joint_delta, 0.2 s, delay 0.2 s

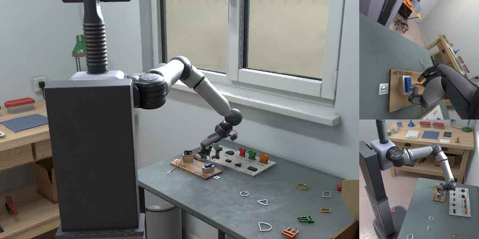R joints 100 18 -47 91 -105 81 -3, 320 -380 65, 0 0 -100, 9 100 0, 8, tips 14 24 90, 15 53 92, 5 36 62, -8 34 56. Torso joints 828. Base. Camera -1234 -214 742, 95 -3 -31, -4 -100 -2

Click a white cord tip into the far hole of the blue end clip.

R508496495507497503500493t500503500i500492500m500500500r500500500 B500500500
